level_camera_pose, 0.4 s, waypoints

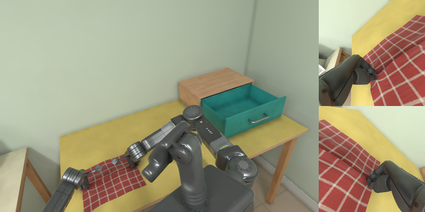R -220 842 729, -1 100 1, -45 -1 89, 0, tips 15 40 124, 21 47 125, 4 50 126, -13 47 122, -27 49 109. L -437 841 620, 0 100 1, 45 1 -89, 0, tips 15 -39 126, 22 -52 126, 3 -49 126, -13 -47 121, -28 -49 109. Base. Camera 857, -5 54 84, 100 9 0
R445710432499600501455499589000t500500500i500500500m500500500r500500500l500500500 L391710405500600501545501411000t500500500i500500500m500500500r500500500l500500500 B500500500

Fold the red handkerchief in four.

R445707432500600501455499589002t501499500i500505501m500504500r500507500l500508501 L391711405500600501545501411000t501484495i499508497m501504498l500499500
